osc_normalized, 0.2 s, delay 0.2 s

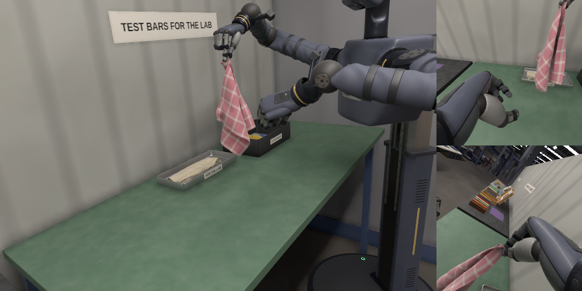R 551 -37 477, 30 25 -92, 70 60 39, 0, tips 14 39 126, 17 52 126, 7 45 62, -10 43 56, -22 42 51. L 470 196 302, -4 -60 -80, -96 25 -14, 16, tips 15 -25 125, 15 -68 126, 6 -43 74, -10 -41 66, -22 -39 60. Base. Camera 708 1027 530, -9 -95 -31, -99 13 -9

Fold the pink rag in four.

[0.004, -0.007, -0.001, 0.000, 0.000, 0.000, 0.99, 0.000, 0.000, 0.000, 0.000, 0.000, 0.000, 0.000, 0.000, 0.000, 0.000, 0.000, 0.000, 0.000, 0.000, 0.000, 0.005, -0.008, -0.002, 0.000, 0.000, 0.000, 0.67, 0.000, 0.000, 0.000, 0.000, 0.000, 0.000, 0.000, 0.000, 0.000, 0.000, 0.000, 0.000, 0.000, 0.000, 0.000, 0.000, 0.000, 0.022]
